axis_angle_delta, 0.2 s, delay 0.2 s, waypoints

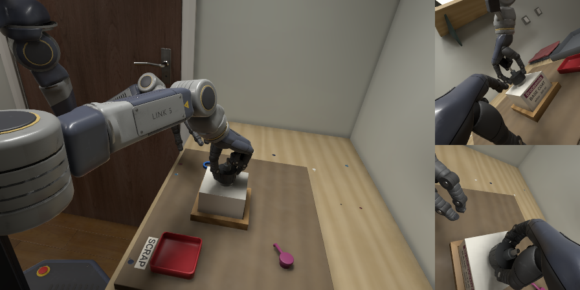R 592 -40 132, 0 0 -100, 85 52 0, 41, tips 15 19 124, 24 75 125, 6 74 125, -10 41 57, -22 41 51. L 505 96 125, 38 -43 -82, -54 62 -57, 96, tips 15 12 123, 24 -104 125, 6 -106 125, -10 -40 66, -21 -39 60. Base. Camera 500 -583 514, 10 86 -49, 99 -7 8

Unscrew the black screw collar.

right position: 0.0 0.0 0.0; rotation: 0.00 0.00 1.00 36.4; gripper: 2.5; thumb: 0.4 4.3 -1.6; index: -0.2 -2.3 -0.6; middle: -0.1 -2.0 -0.7; ring: 0.0 0.2 -0.1; little: 0.0 0.0 0.0
left position: 0.0 0.0 0.0; rotation: -0.67 -0.22 -0.71 0.2; thumb: 0.0 0.0 0.0; index: -0.1 -0.1 -0.1; middle: 0.0 0.1 0.0; ring: 0.0 0.1 0.1; little: -0.1 0.0 0.0
base: 0.0 0.0 0.0
